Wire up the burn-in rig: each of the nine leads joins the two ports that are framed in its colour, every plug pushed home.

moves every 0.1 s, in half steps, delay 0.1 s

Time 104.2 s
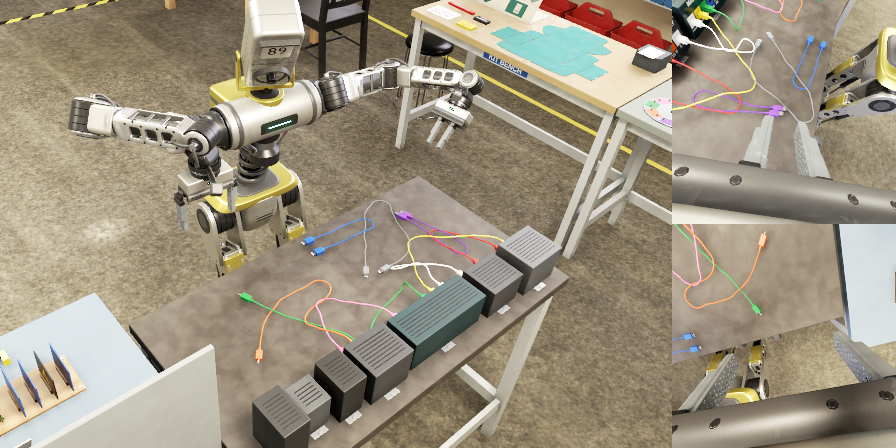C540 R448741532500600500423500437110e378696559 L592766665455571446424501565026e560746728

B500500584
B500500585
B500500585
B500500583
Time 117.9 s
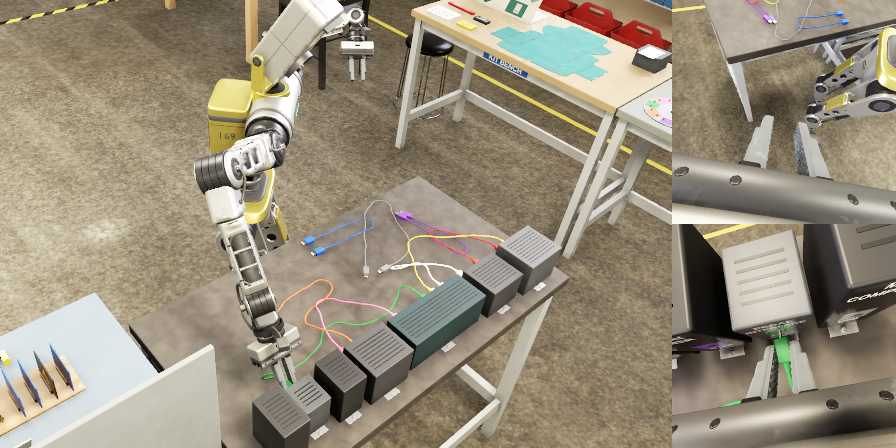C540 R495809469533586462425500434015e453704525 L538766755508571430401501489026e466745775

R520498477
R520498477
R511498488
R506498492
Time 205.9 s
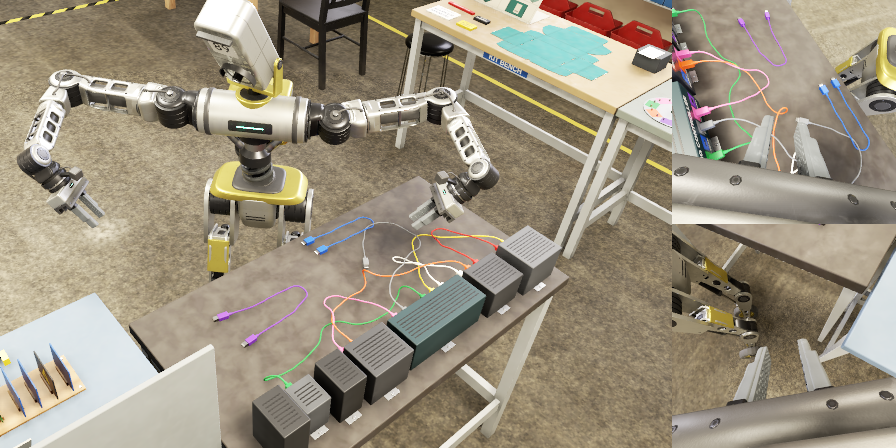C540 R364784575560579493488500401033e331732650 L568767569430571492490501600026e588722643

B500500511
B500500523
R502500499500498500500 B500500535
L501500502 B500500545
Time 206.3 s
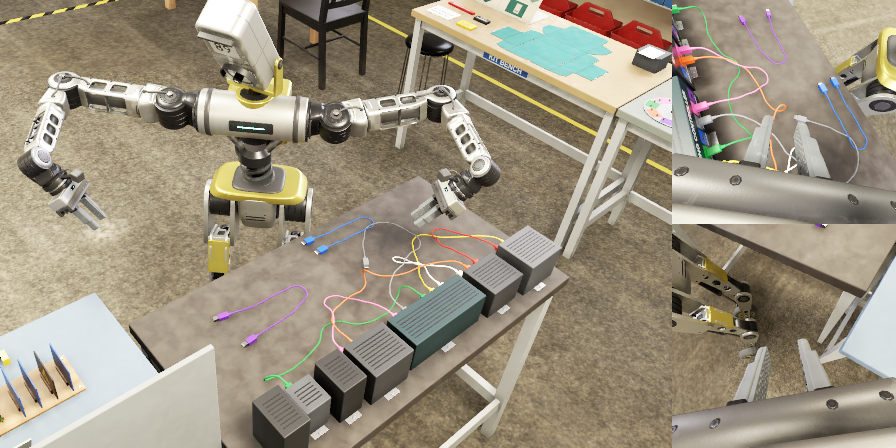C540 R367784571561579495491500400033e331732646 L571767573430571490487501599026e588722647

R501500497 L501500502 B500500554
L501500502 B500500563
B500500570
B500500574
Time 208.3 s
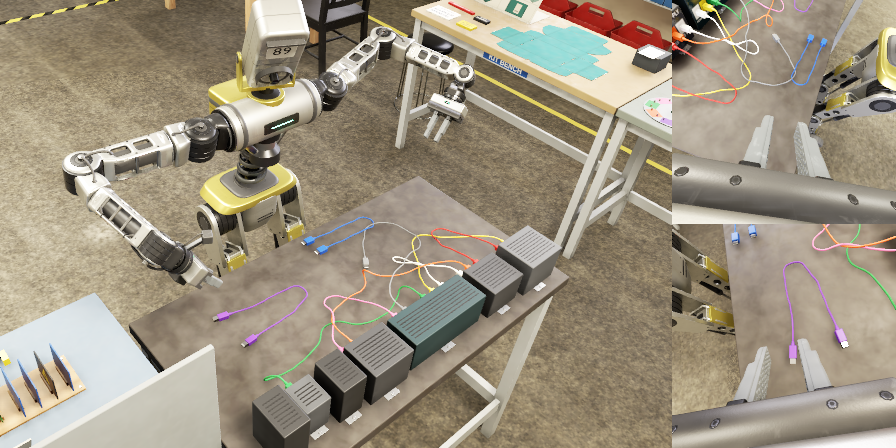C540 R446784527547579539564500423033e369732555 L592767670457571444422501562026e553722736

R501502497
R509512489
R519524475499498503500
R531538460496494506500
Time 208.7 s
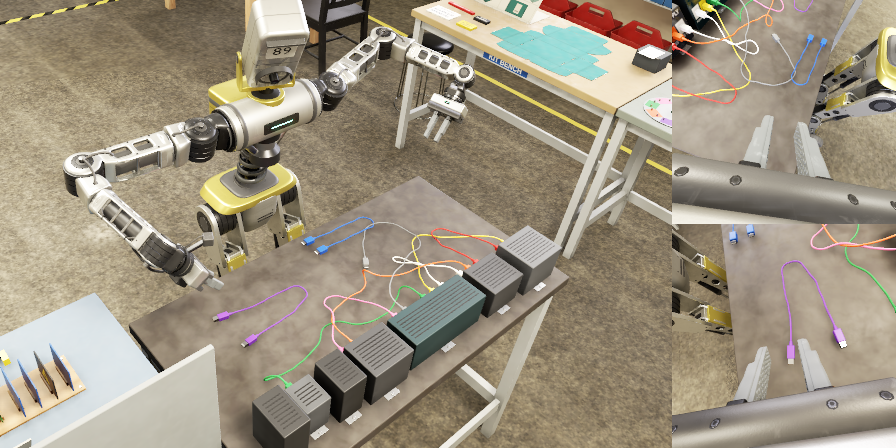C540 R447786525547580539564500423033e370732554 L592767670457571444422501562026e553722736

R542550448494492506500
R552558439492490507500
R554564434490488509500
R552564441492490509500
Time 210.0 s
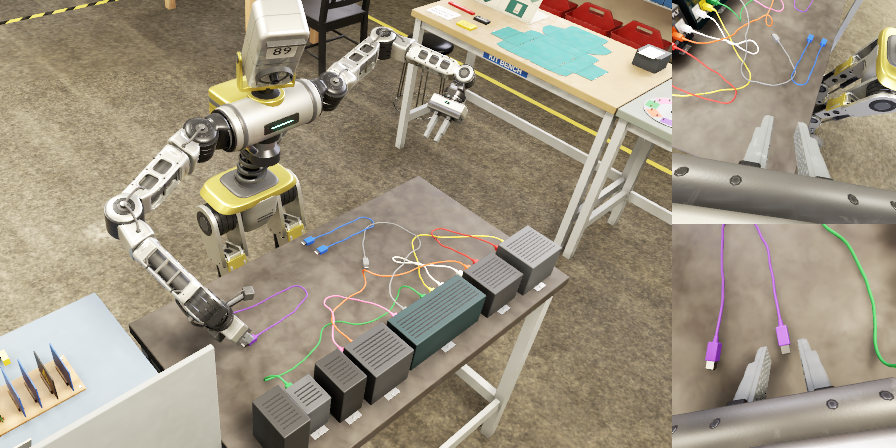C540 R466811506535586536572500431033e396745534 L592767670457571444422501562026e553722736

R514534518498502501500
R517540520
R513534515e508504498
R509524510
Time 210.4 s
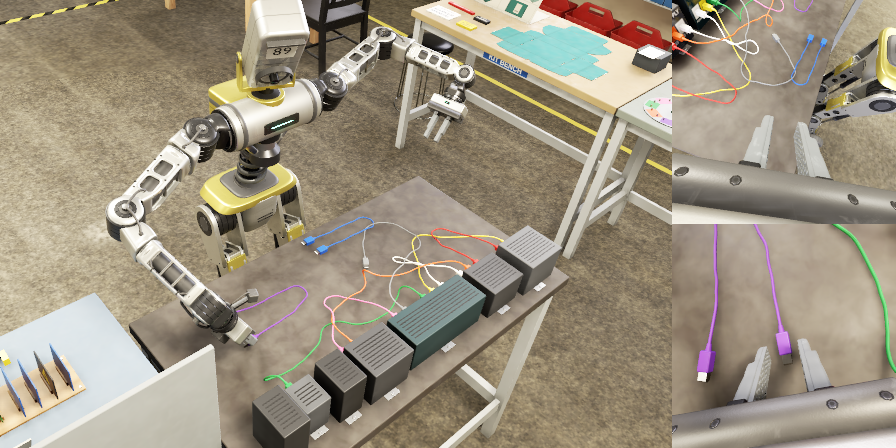C540 R468816509535587535572500430033e397747534 L592767670457571444422501562026e553722736

R508514506
R503508503
hold
R500500500
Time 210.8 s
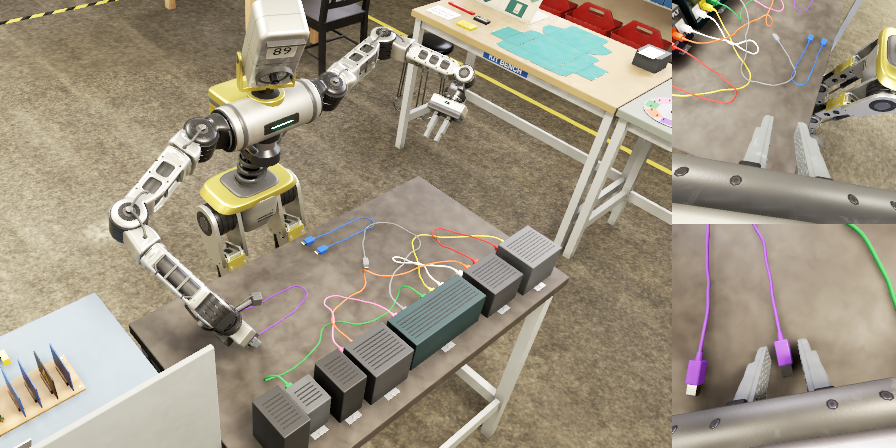C540 R470820511535587535572500430033e398748534 L592767670457571444422501562026e553722736

R500500500500500500467
hold
hold
hold
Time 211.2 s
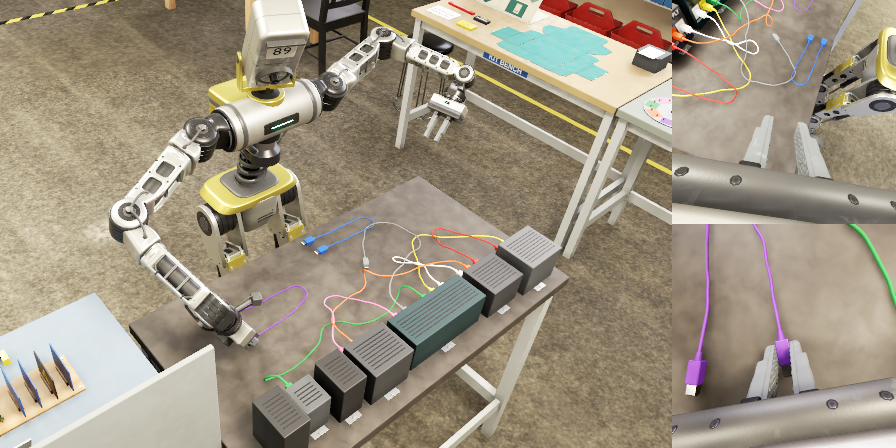C540 R469820511535587535572500430015e398748534 L592767670457571444422501562026e553722736

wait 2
R499478503
R496452506
R486424515501502497500
R472412530503504497500
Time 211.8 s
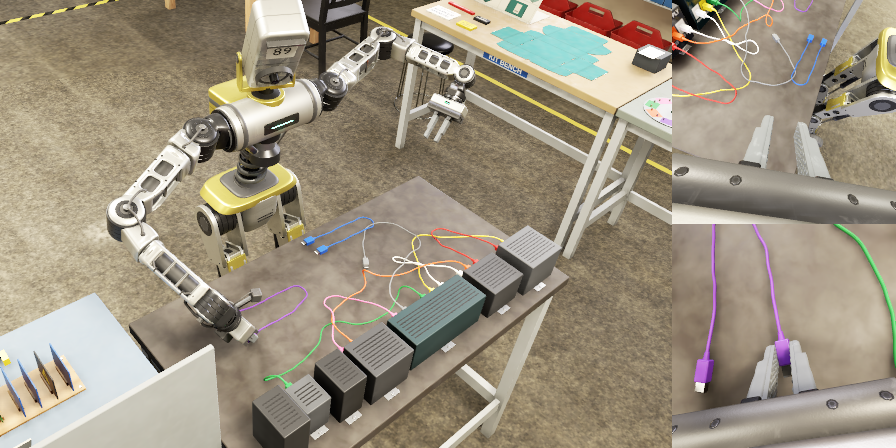C540 R469816511535587535572500430015e396746534 L592767670457571444422501562026e553722736

R450426552505506496500
R433460572505508496500
R431510573505508496500
R443550563505506496500
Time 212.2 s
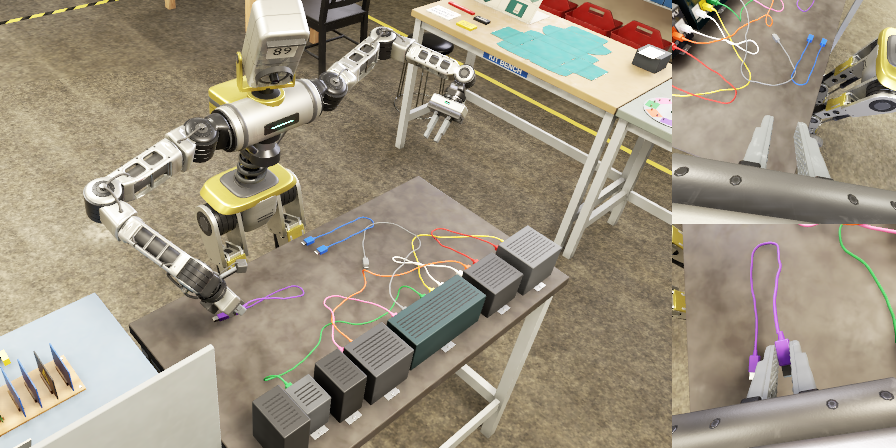C540 R460801521539585535568499427015e381738543 L592767670457571444422501562026e553722736

R462564544
R475558527502502499500
R487546513
R495536504
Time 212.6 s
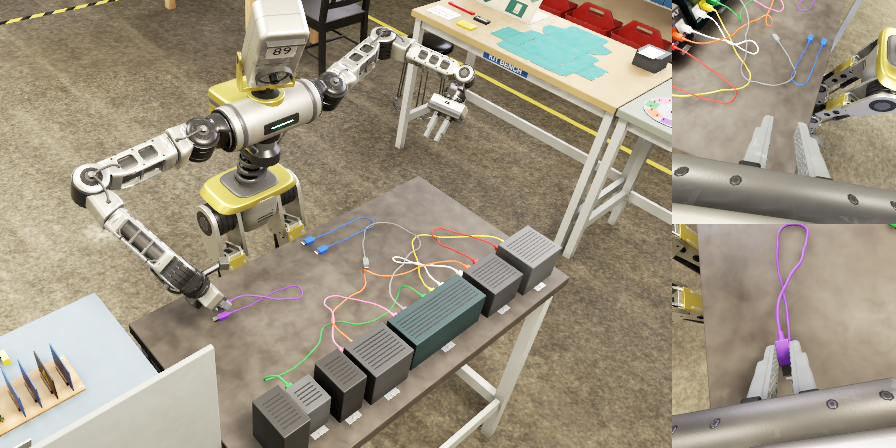C540 R451812532541584536566500425015e375736549 L592767670457571444422501562026e553722736

R500528500
R500522500
R500522500
R500524500
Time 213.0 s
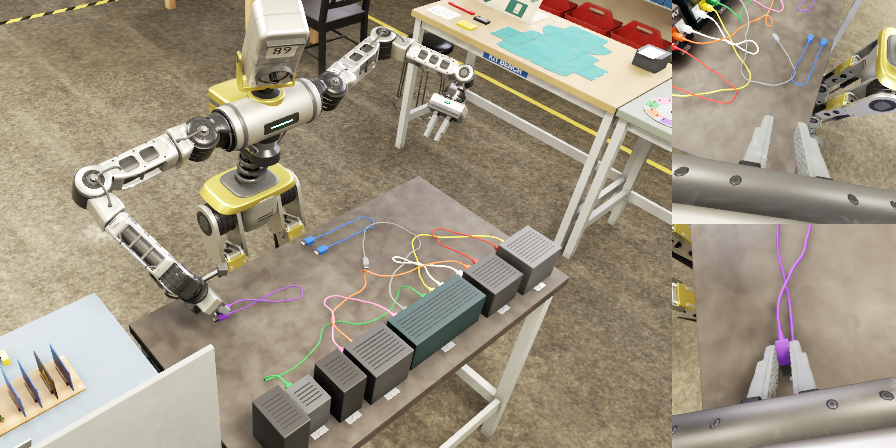C540 R450817532542584536566499425015e375736548 L592767670457571444422501562026e553722736

hold
hold
hold
R499502498500500500500
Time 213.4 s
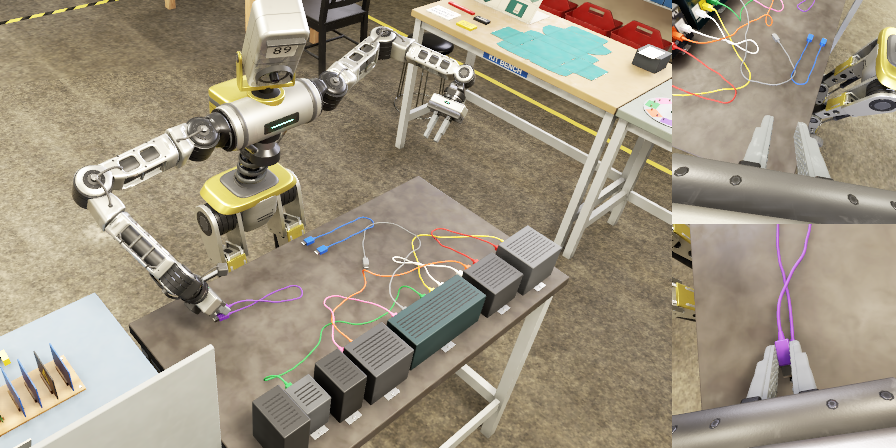C540 R450817532542584536566499425015e376737548 L592767671457571444422501562026e553722736

hold
R501502497
hold
R500500500
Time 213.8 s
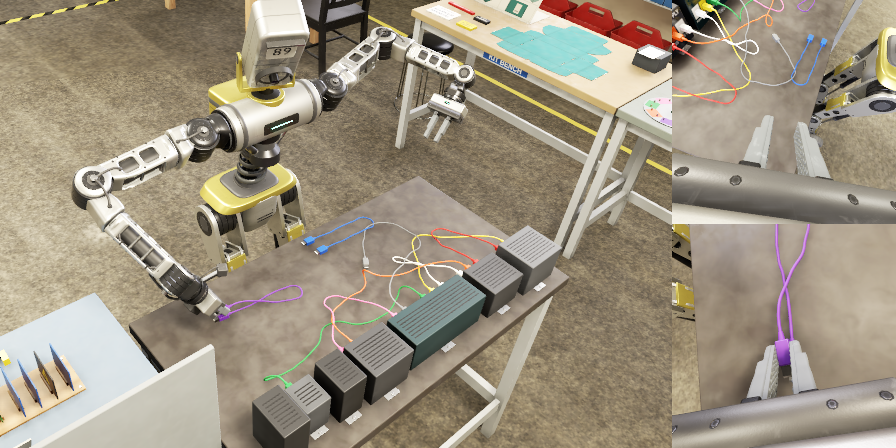C540 R450817532542584536566499425015e375737548 L592767670457571444422501562026e553722736

hold
hold
hold
hold
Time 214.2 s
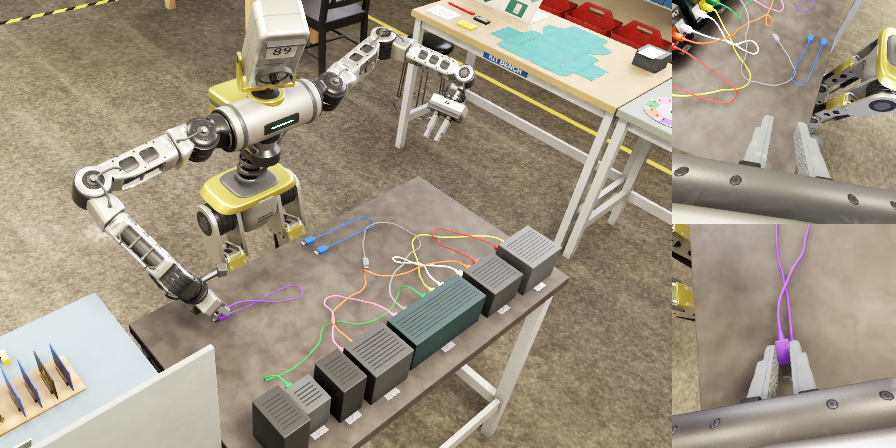C540 R450817532542584536566499425015e375736548 L592767670457571444422501562026e553722736

R500500500500500500511
hold
hold
hold
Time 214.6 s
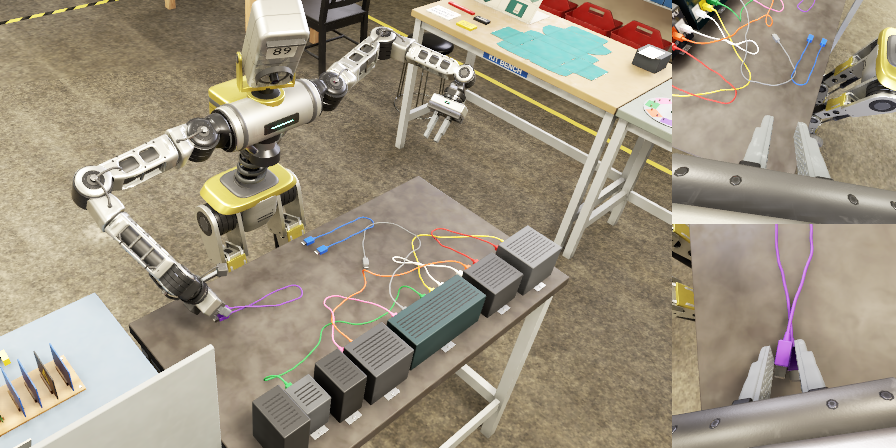C540 R450817532542584536566499425026e375736548 L592767670457571444422501562026e553722736

R497496497
R489488491
R486474488501510502500
R489458487499526503500
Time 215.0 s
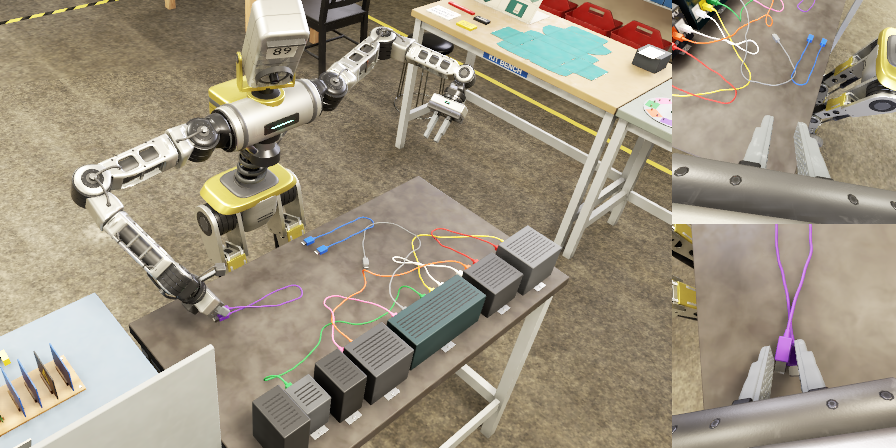C540 R448815531542584536565500424026e375736549 L592767670457571444422501562026e553722736

R501452491497542503507
R512456498497554505500
R518466503498558507500
R520472504498560507500
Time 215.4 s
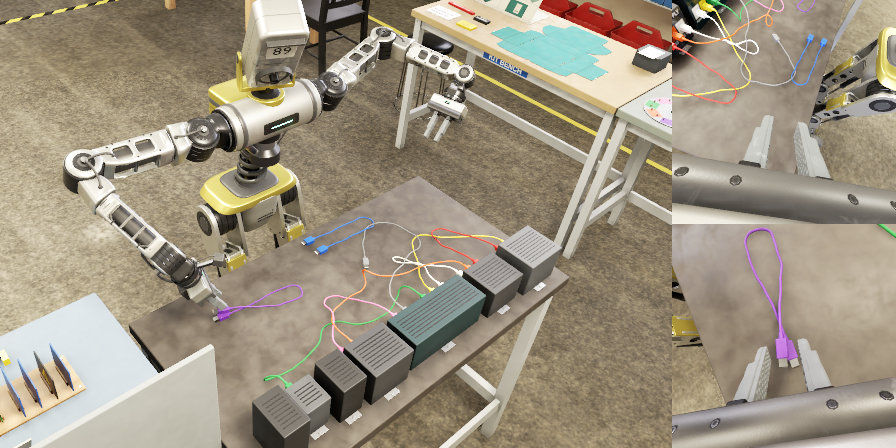C540 R449806529548586519537500407033e369730555 L592767670457571444422501562026e553722736

R525478506499562504500
R528484508499562504500
R530486507502560506500
R530486507502562506500
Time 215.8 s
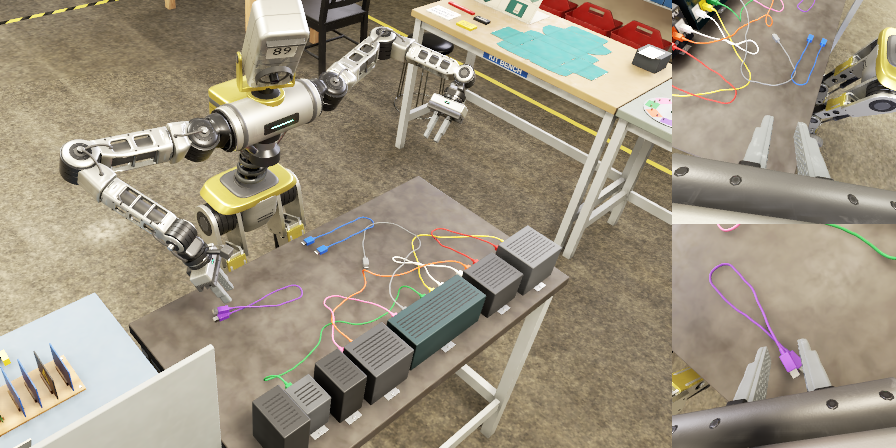C540 R454802531548588497494499400033e367726559 L592767670457571444422501562026e553722736

R532486506502560506500
R530482507502556506500
R527480504503548503500
R522482503503536501500
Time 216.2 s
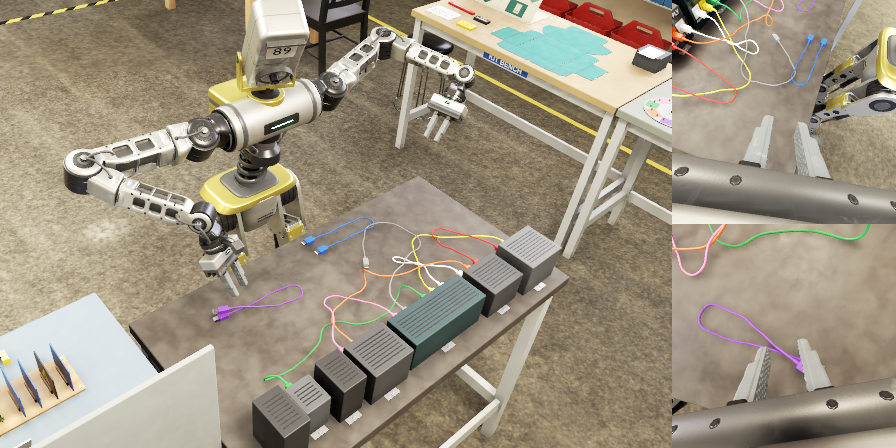C540 R461798532539590480455499411033e370730554 L592767670457571444422501562026e553722736

R516488503501522502500
R509494501500510500500
hold
hold
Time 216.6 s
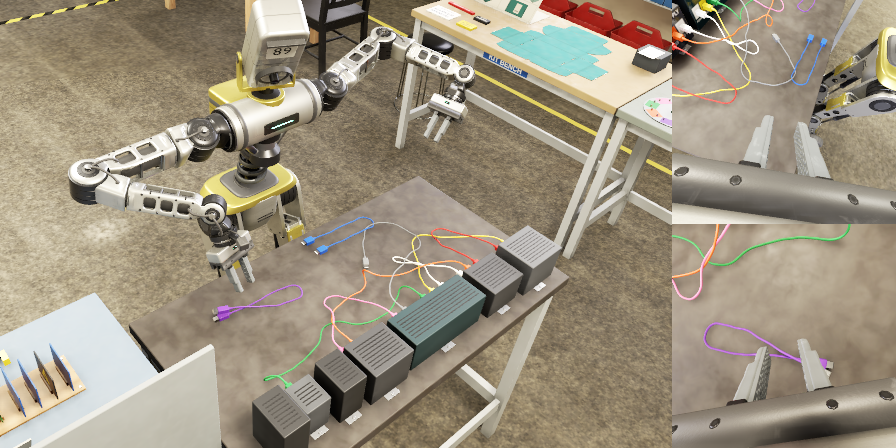C540 R464796533535590475443500418033e374733550 L592767670457571444422501562026e553722736

hold
B500500495
B500500482
R498500501 L499500498 B500500464
B500500449
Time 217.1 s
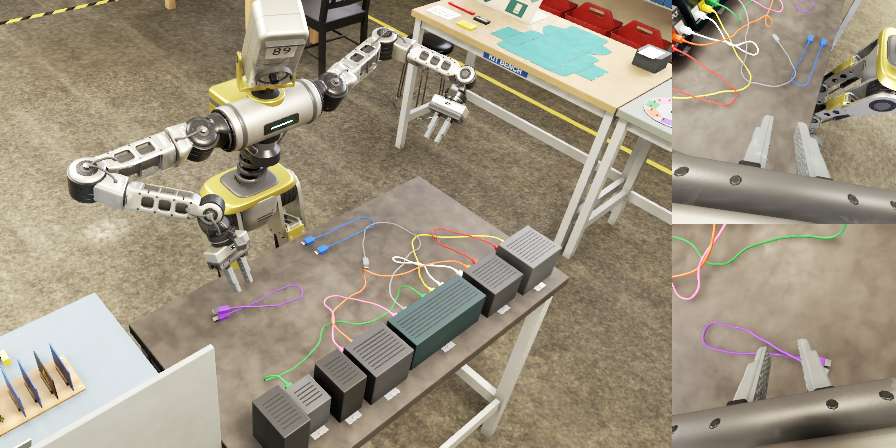C540 R461796533535590474441500419033e372733552 L592767667456571445423501564026e554722734

R498502501 B500500440
L499500498 B500500439
R498500501 B500500445
B500500458
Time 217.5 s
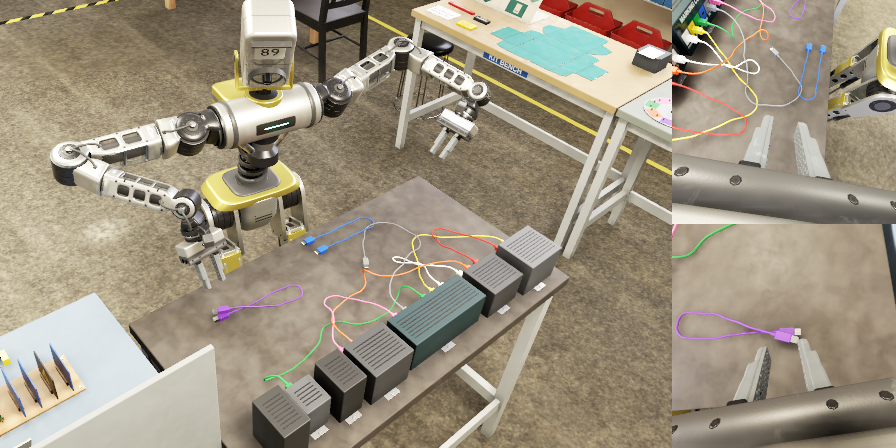C540 R440796535529590468427500432033e354733573 L594767642446571454436501577026e570722713

R502500499 L501500502 B500500476
hold
R504500499 L503500503
hold
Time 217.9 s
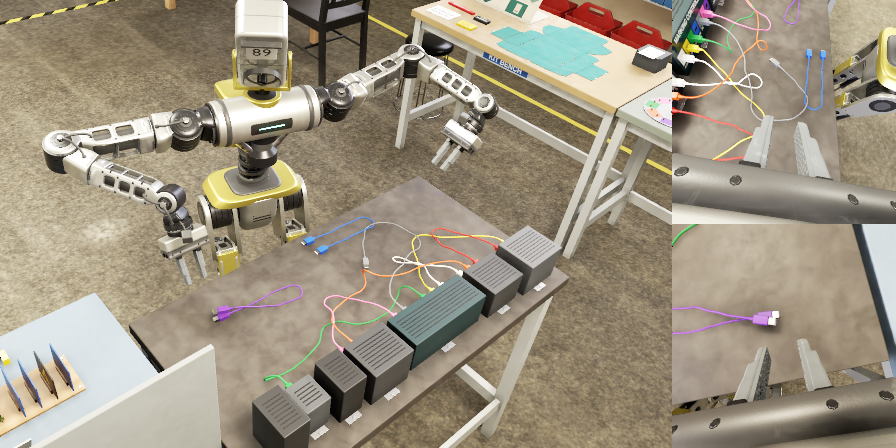C540 R433796536528590467423500436033e351733577 L593767634443571458441501581026e573722708

hold
hold
R510504499500512500500
R521508499503526501500
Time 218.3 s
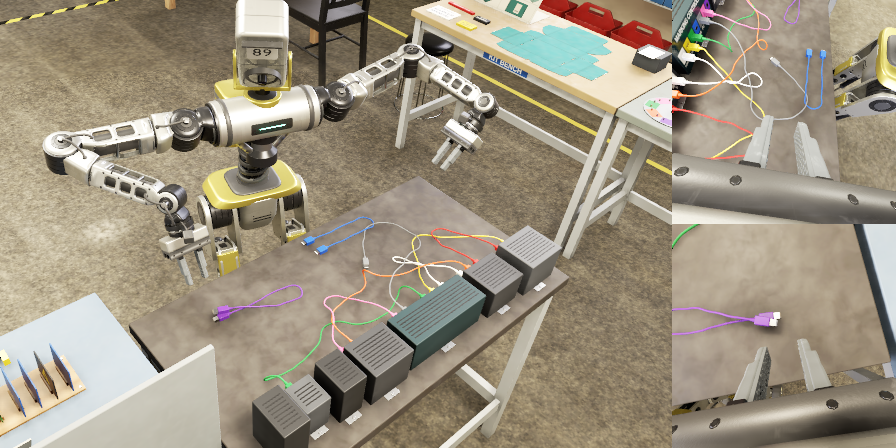C540 R434796536528590467423500436033e351733577 L593767635444571458441501580026e573722708

R530512501505542503500
R534514500505554503500
R535514499505562503500
R534512500505564503500
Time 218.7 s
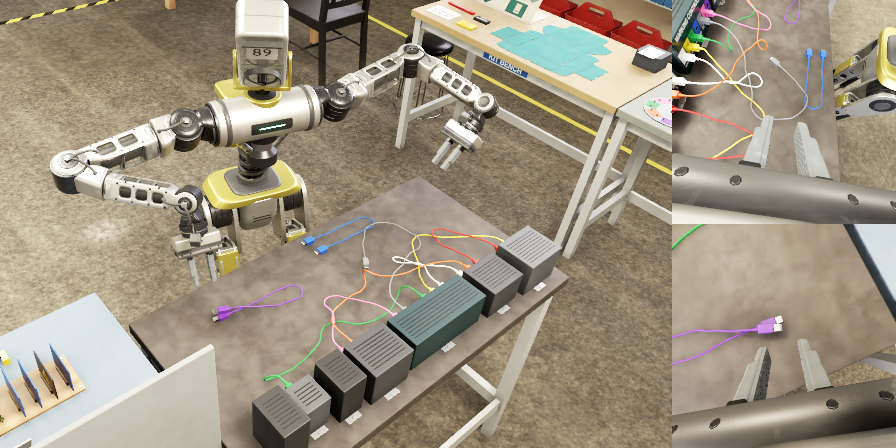C540 R440799536514592462406500465033e363745561 L593767635444571457441501580026e573722708

R534508500506566500500
R532510500506566500500
R530514501506566500500e577538458
R530518501506566498500e572532468
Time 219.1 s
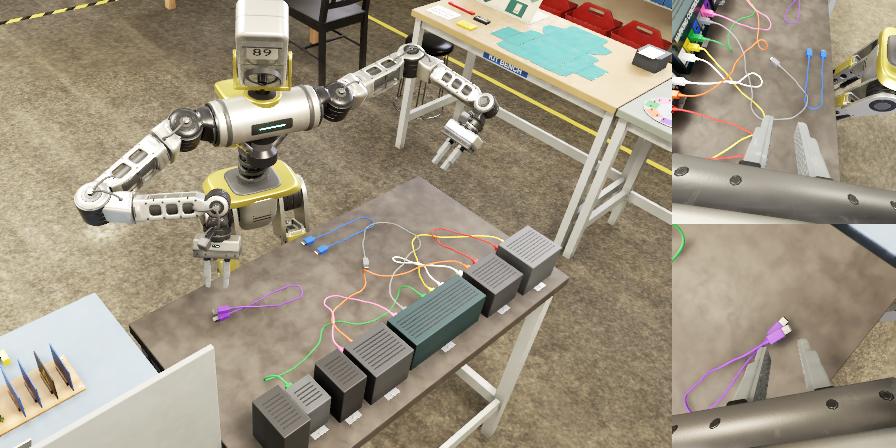C540 R446801536498593464400500506033e376754552 L593767635444571458441501580026e573722708

R525524500505564496500e560528478
R520530498505558496500e547512483
R511534494504542499500e528504489
R504530492501524497500e510506499
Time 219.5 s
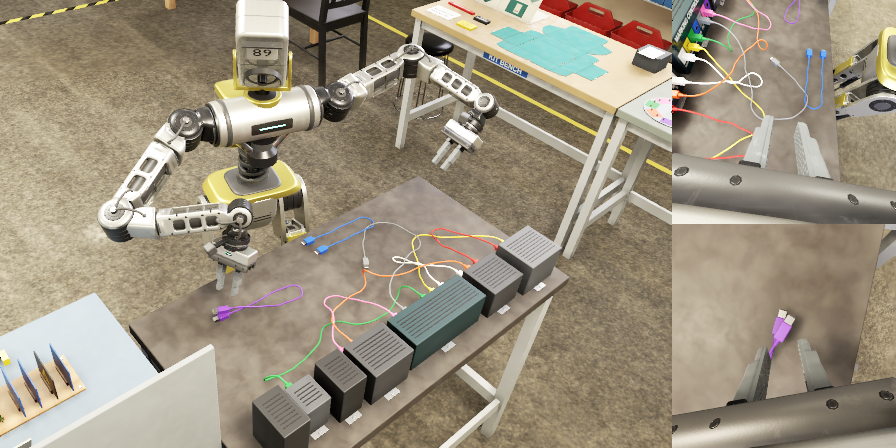C540 R452807536483595473416500554033e390759546 L593767635444571458441501580026e573722708

R499520496501510497500
hold
R500500500500500500500
hold
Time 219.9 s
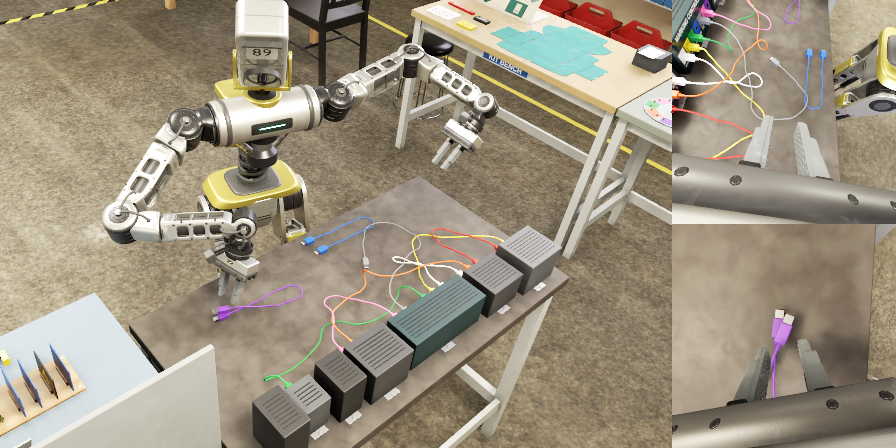C540 R452810535481595475420500560033e390760547 L593767635444571457441501580026e573722708

R502500499500502500500
R501502496500512500500
R498504494500522500500
R496506495500530500500
R498506492500536500500
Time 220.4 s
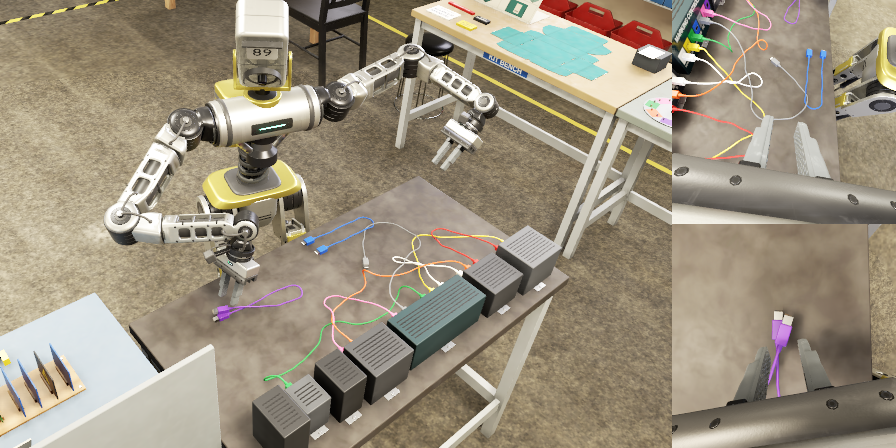C540 R452811534478595478429500571033e392761547 L593767635444571458441501580026e573722708

R498506494500538500500
R499506496500536500500
R496506495500532500500
R496508495500526500500
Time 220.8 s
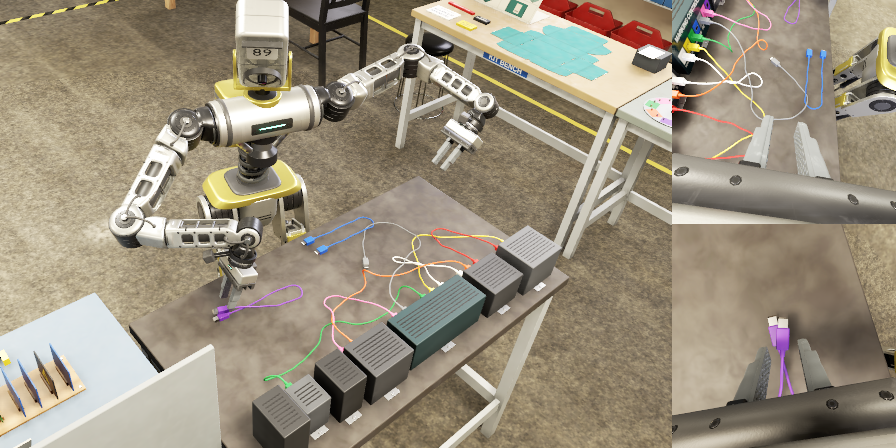C540 R451812533473595484448500585033e394763547 L593767635444571458441501580026e573722708

R494516496500516500500
R492524494
R492524494
R494518496500500500500
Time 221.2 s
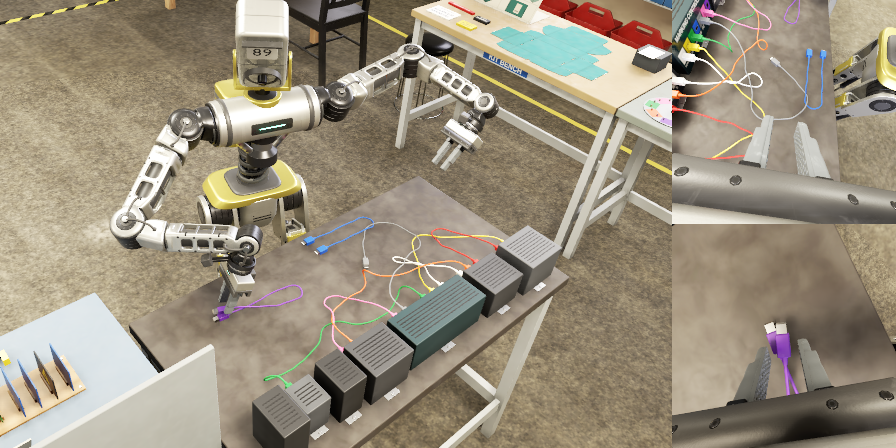C540 R450816532472595486456500590033e394765548 L593767635444571458441501580026e573722708

hold
hold
hold
R500500500500500500467
hold
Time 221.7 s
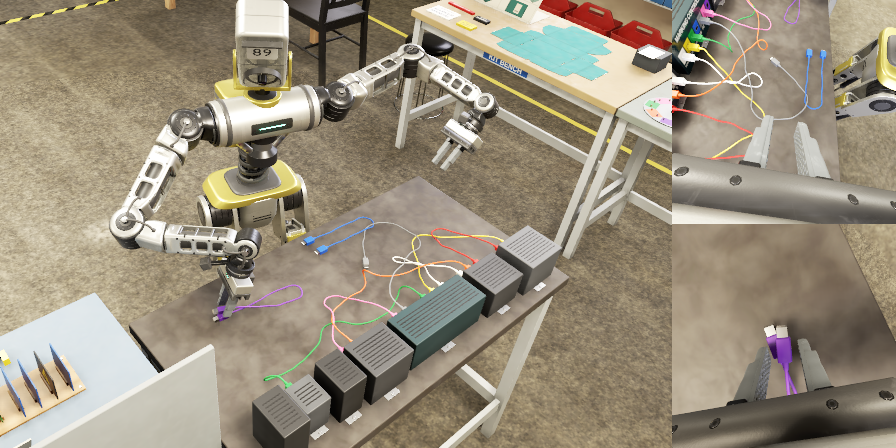C540 R450817532472595487457500590033e394766548 L593767635444571457441501580026e573722708

hold
hold
hold
hold
R502478499
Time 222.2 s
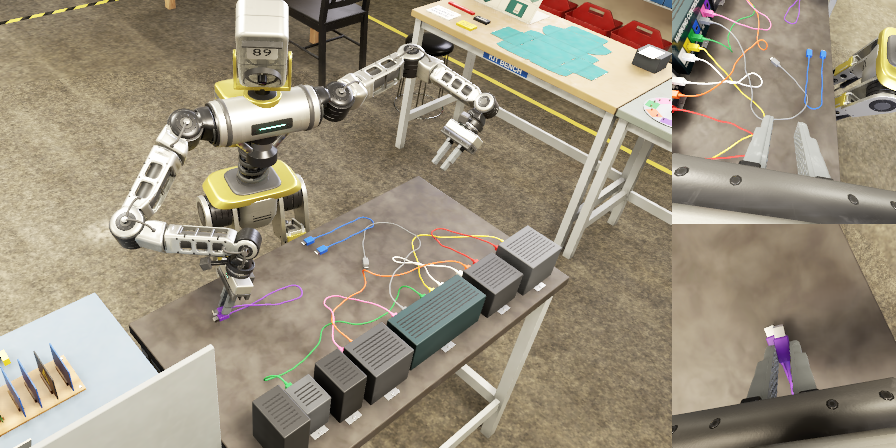C540 R450817531472595487457500590015e394766548 L593767635444571457441501580026e573722708

R506456498500496500500e503478489
R518438496500482500500e510456478
R531430492500466500500e518442471
R549438488500454500500e530436469
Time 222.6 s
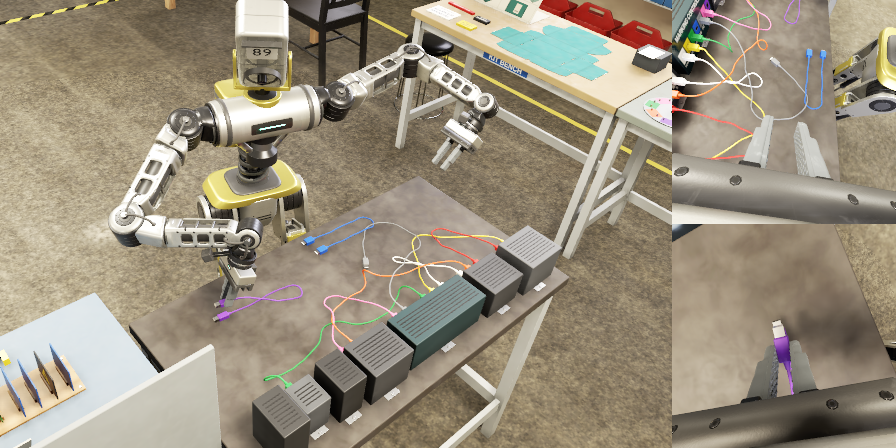C540 R452808531473595484449500586015e395761545 L593767635444571457441501580026e573722708

R562452484500448500500e541438472
R572468481500444500500e547444476
R573478480500444500500e547458483
R572480481500450500500
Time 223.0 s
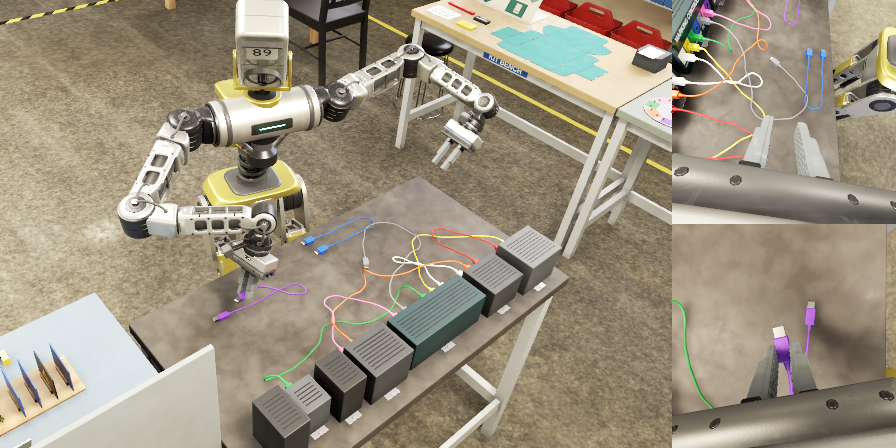C540 R467798527482595474417500556015e405746539 L593767635444571458441501580026e573722708

R570478481500456500500
R558478483499468498500
R542482488499478498500
R523490494
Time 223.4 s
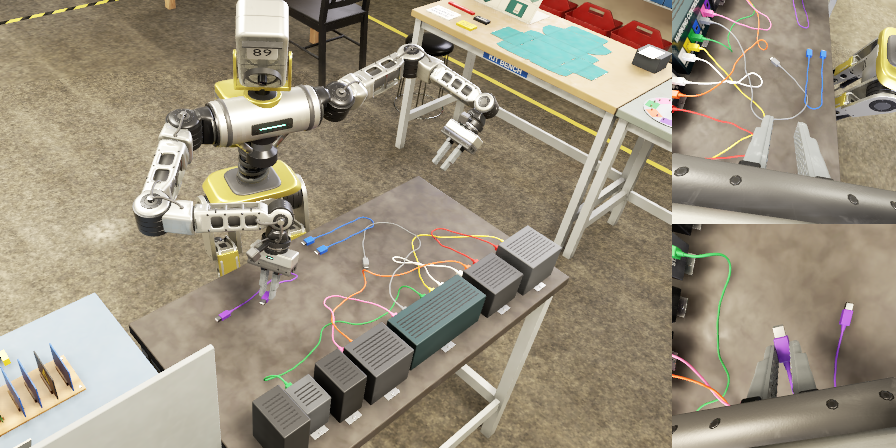C540 R480793523490595471406500534015e413743537 L593767635444571458441501580026e573722708

hold
R500500500500500500500
hold
B500500501
R500500500 B500500511
B500500528
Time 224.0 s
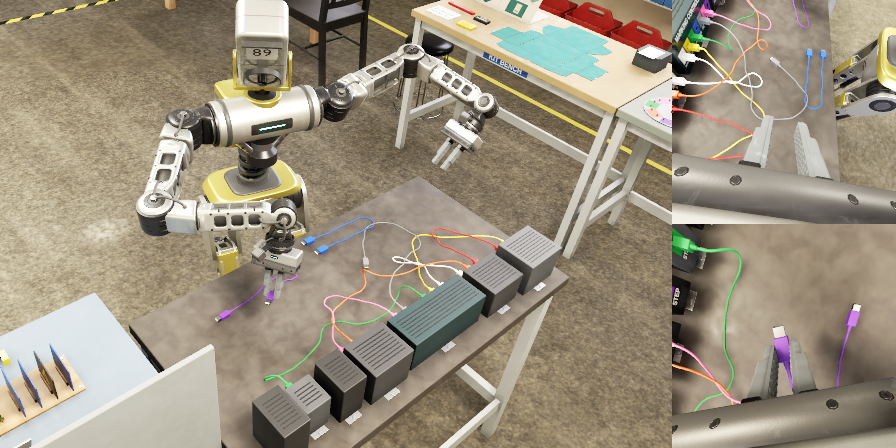C540 R481793523490595471405500532015e415743537 L593767635444571457440501580026e572722710

R503498501 L501500504 B500500545
B500500557
B500500561
R500500500 B500500558
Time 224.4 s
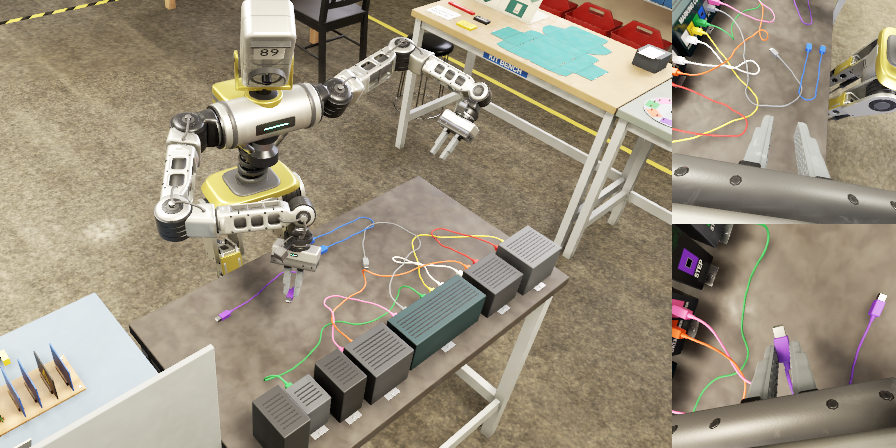C540 R498793527494595470402500519015e433743531 L594767654450571450430501571026e561722726

B500500546
B500500528
L499500498
R497500497 L499500496
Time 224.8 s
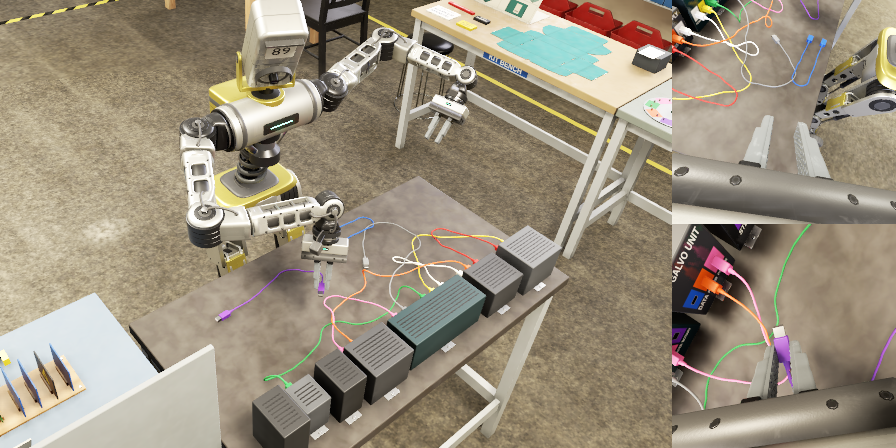C540 R512793532498595469400500507015e444743529 L592767669456571444422501563026e553722735

hold
R500500500
hold
hold
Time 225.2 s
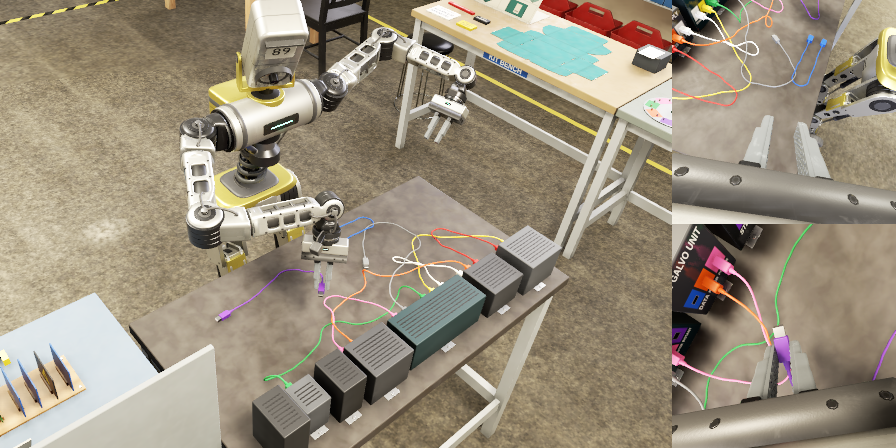C540 R511793532498595469400500507015e443743529 L592767669456571445422501563026e554722735

hold
R518506498500492500500
R537512498500482500500
R554516497500468500500
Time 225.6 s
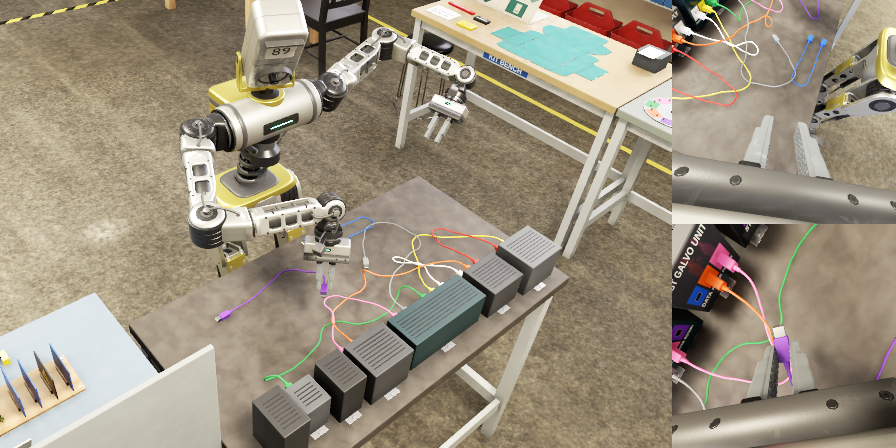C540 R514794532499595469400500503015e444743529 L592767669456571445422501563026e554722735

R562518497500456500500
R568518497500448500500
R570518496499444498500
R572520495499444498500
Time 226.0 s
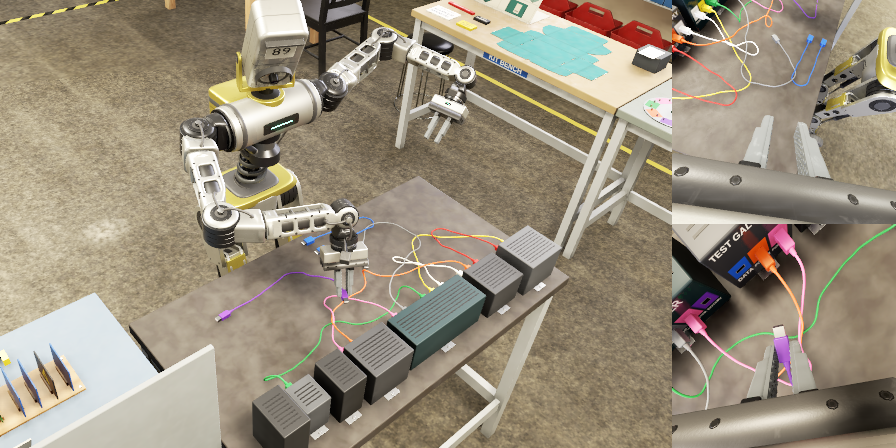C540 R527798531509595471404500471015e451745531 L592767669456571445422501563026e554722735

R572524495499444498500
R571532492497452499500e540506519
R567540486498464501500
R553538481500480500500
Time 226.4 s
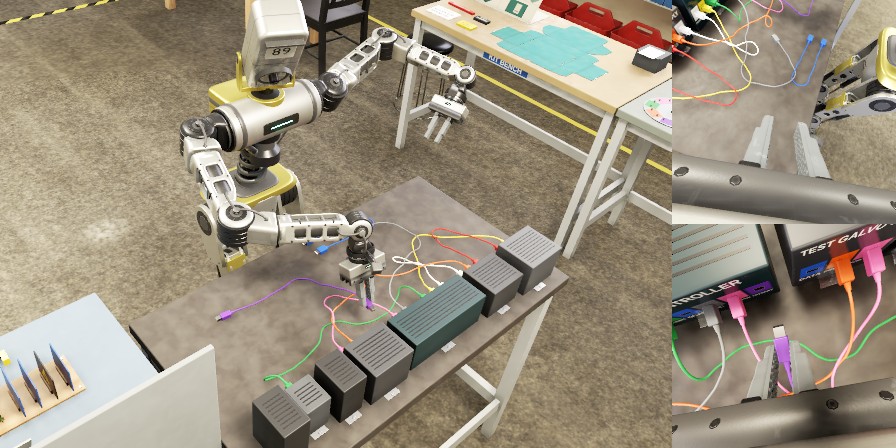C540 R542804529519595475421500438015e459746535 L592767669456571445422501563026e554722735

R534534481
R517520486
hold
hold
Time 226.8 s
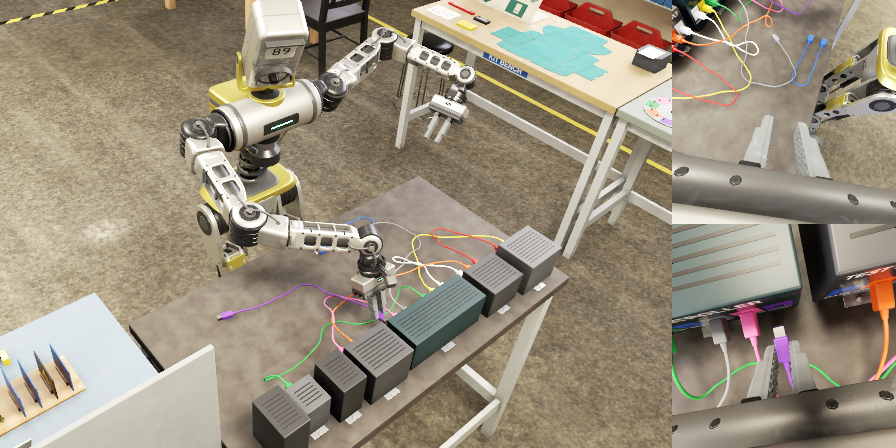C540 R549810526521595477425500434015e466749539 L592767669456571445422501563026e554722735

hold
R499500492
R501502485
R505502484
R510500486
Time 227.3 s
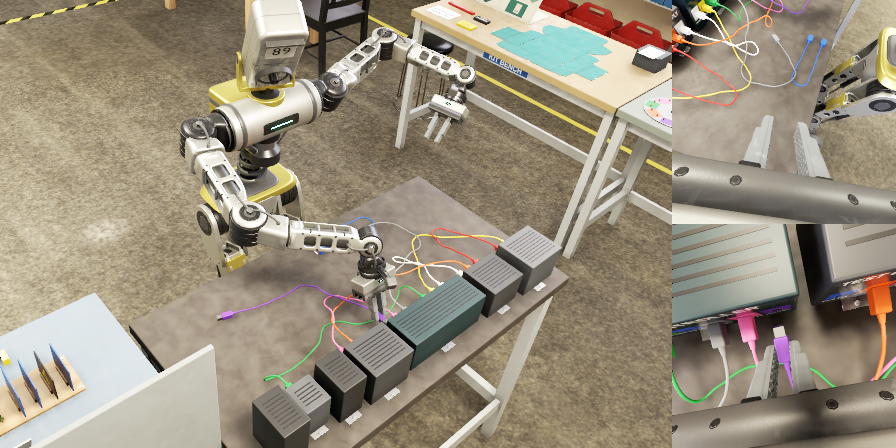C540 R549810524521595477425500434015e466749539 L592767669456571445422501563026e554722735

R514500485
R516500484498500501500
R515500482
R517498482
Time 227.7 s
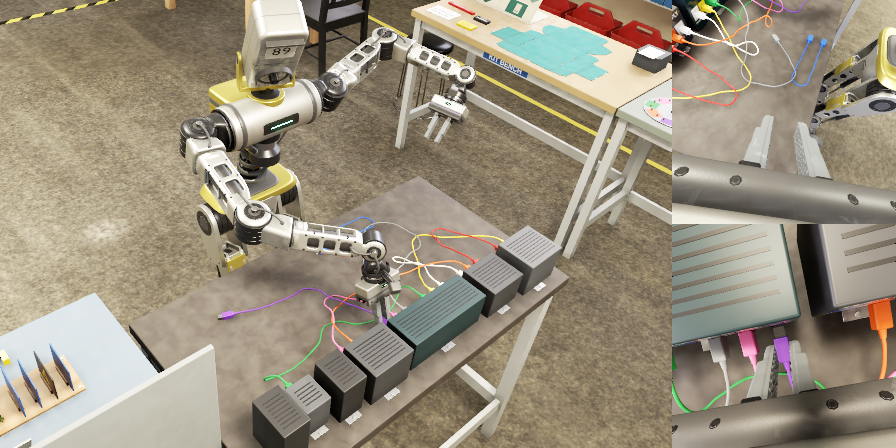C540 R551810521520595477425500434015e469749541 L592767669456571445422501563026e554722735

R517498480
R517498480
R518498477
R518498479
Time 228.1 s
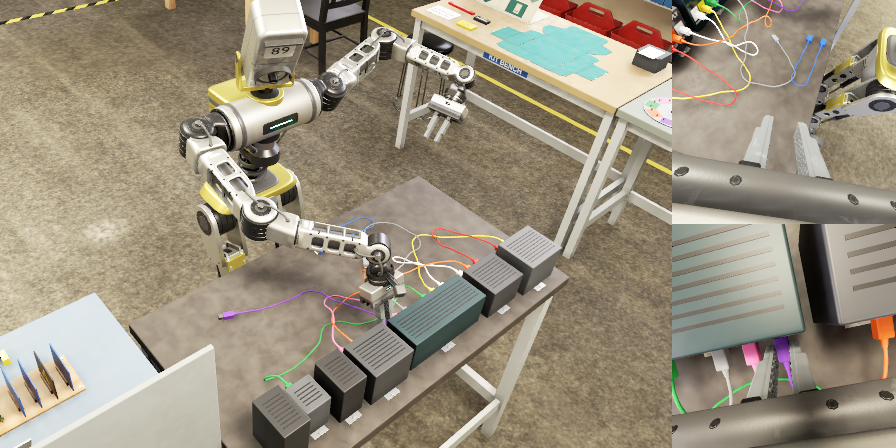C540 R553810519519596478425499434015e473749544 L592767669456571445422501563026e554722735

R510498486
R504498492
R499500498
R496498501
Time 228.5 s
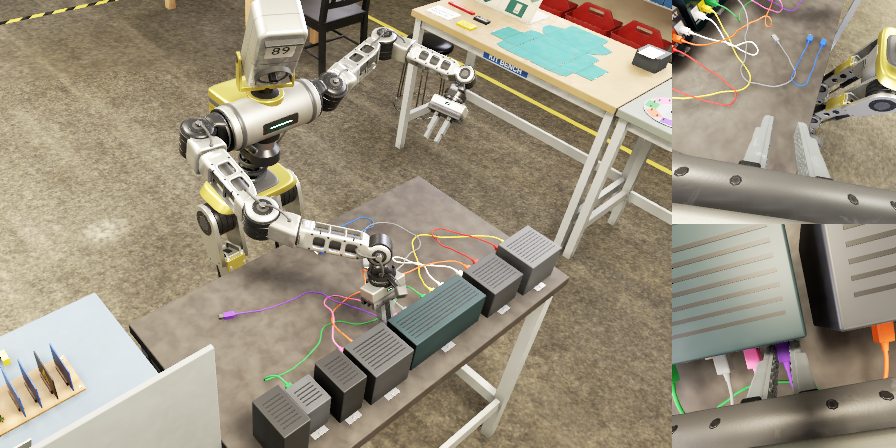C540 R554810519519596477425499434015e473749544 L592767669456571445422501563026e554722735

R497498503
hold
hold
R498498501
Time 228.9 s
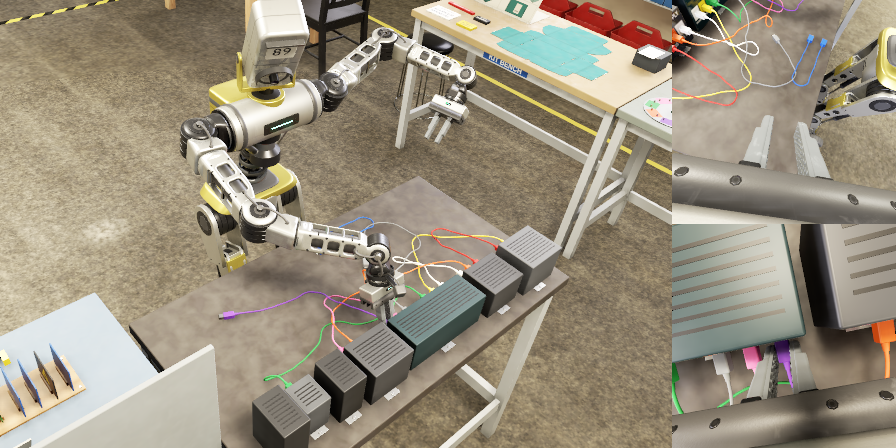C540 R553810519520595476425500434015e471749543 L592767669456571445422501563026e554722735

hold
hold
hold
R500500500
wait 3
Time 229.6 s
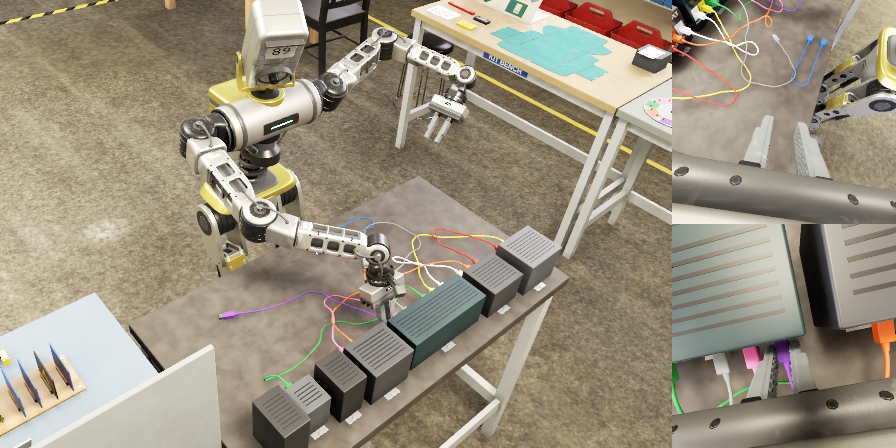C540 R553810519520595476425500434015e472749543 L592767669456571445422501563026e554722735

R500500500500500500511
hold
hold
hold
R496494501 L497502497500500500511
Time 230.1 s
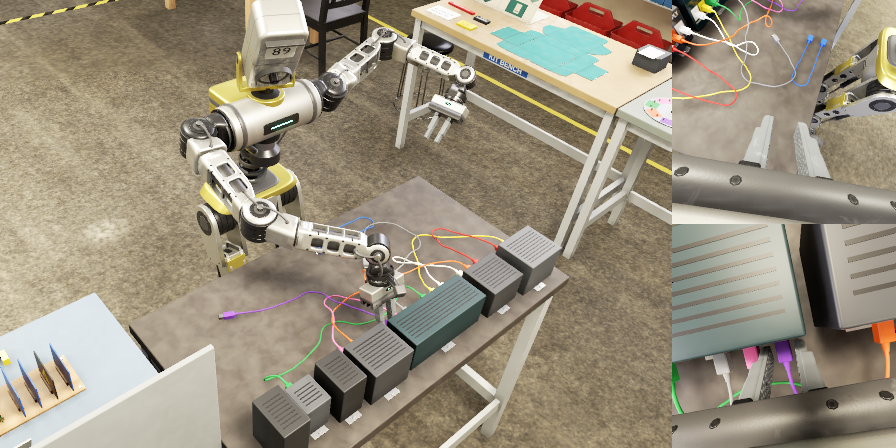C540 R554810519520595476425500434026e472749543 L592767669456571445422501563026e554722735

R487474506 L484508484
R474454511500498500500 L467516471502502499500
R447442511499492498500 L446526452503502497500
R416444508496484495500 L432536440505504496500
